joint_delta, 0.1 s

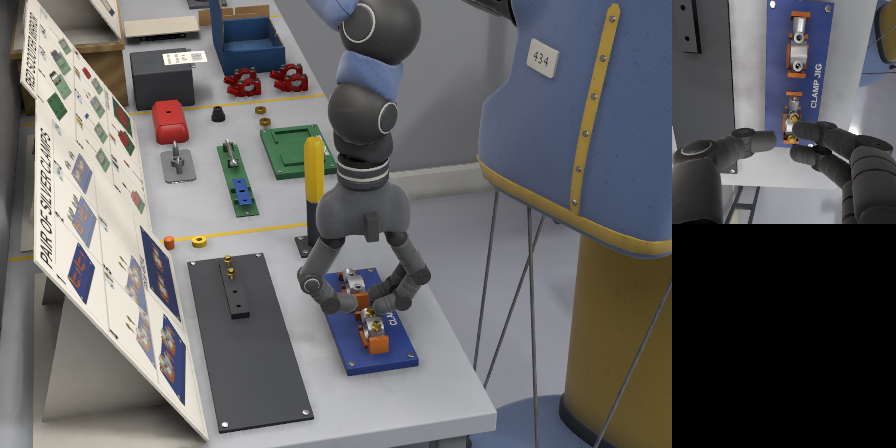R joints 122 10 -114 116 -60 21 40, 599 93 65, 0 0 -100, -91 42 0, 16, tips 0 -20 158, 15 19 160, -15 18 160. Torso joints 515. Base. Camera 1287 977 813, -52 -70 -49, -80 60 -2

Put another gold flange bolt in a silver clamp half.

R505549482521495494464501t500500500i500500500m500500500
